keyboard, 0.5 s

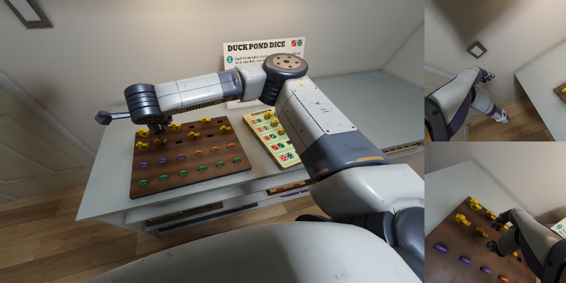R -189 387 349, 1 100 -1, -29 1 96, 35, tips 15 21 124, 23 72 125, 6 72 125, -10 40 66, -22 39 60. L -508 68 367, 0 100 0, 25 0 -97, 96, tips 15 12 123, 21 -106 124, 4 -106 125, -13 -107 122, -28 -104 102. Base. Head -15 51. Camera 1286, 0 78 63, 100 0 0

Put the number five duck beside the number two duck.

R> a73 f12 s11 e1
